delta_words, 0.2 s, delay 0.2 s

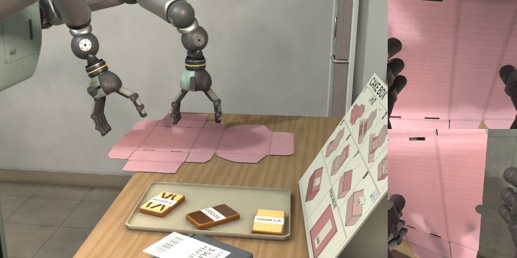R -209 439 1477, 41 91 -8, -90 42 15, 106, tips 0 -63 145, 23 61 146, 0 61 147, -23 61 147. L 2 451 1539, 1 100 1, 98 -1 -19, 106, tips 0 63 145, 23 -61 147, 0 -61 147, -23 -61 147. Base. Camera 508, 0 30 95, 100 2 0

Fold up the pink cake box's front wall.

R away 1 tipaway 0 open 1t500500500i500501500m500501500r500501499 L away 1 tipaway 0 close 1t500499499i500500499m500500500r500500500 B502500500
